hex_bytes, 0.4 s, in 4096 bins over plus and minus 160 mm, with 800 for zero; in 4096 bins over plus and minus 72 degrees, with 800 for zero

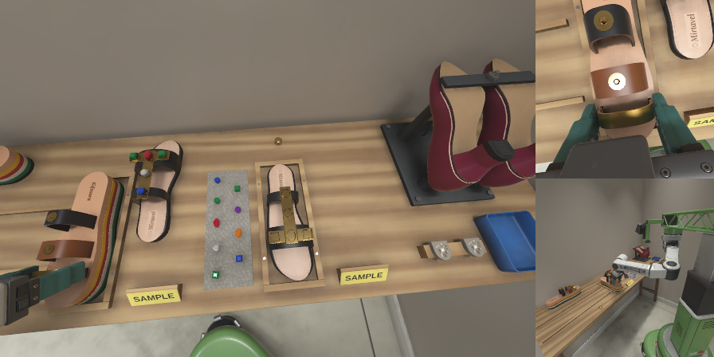R -348 356 -11, -2 94 33, 100 0 9, 65. Base. Head 40 66. Camera 436, 0 91 41, 100 0 0

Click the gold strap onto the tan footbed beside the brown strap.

7C17FF8C28008008006BD800800800800800
